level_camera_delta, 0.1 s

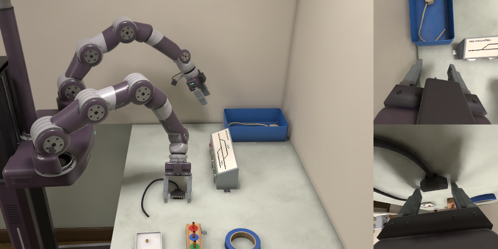R -31 939 1102, -2 78 -63, 100 2 0, 74. L 85 764 1574, 48 88 1, -20 12 -97, 66. Base. Camera 958, 0 50 87, 100 0 0

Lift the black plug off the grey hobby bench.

R500500500500500500460 L500500500500500500500 B500500500
